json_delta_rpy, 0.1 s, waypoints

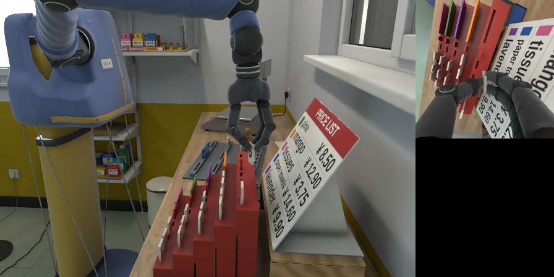R 847 -542 295, 7 4 -100, 91 42 8, 0, tips 0 -11 176, 15 10 178, -15 12 177. Base. Camera 950 -1421 586, -23 92 -30, 97 24 -1

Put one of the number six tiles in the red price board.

{"arm": {"position": {"x": -5.3, "y": -72.5, "z": -5.5}, "rotation": {"roll": -0.6, "pitch": -0.2, "yaw": -15.4}, "thumb": {"thumb_x": 0.0, "thumb_y": 25.7, "thumb_z": -14.2}, "index": {"index_x": 0.0, "index_y": -21.4, "index_z": -10.7}, "middle": {"middle_x": 0.0, "middle_y": -17.4, "middle_z": -8.4}}, "base": {"forward": 0.0, "left": 0.1, "turn_left": 0.1}}
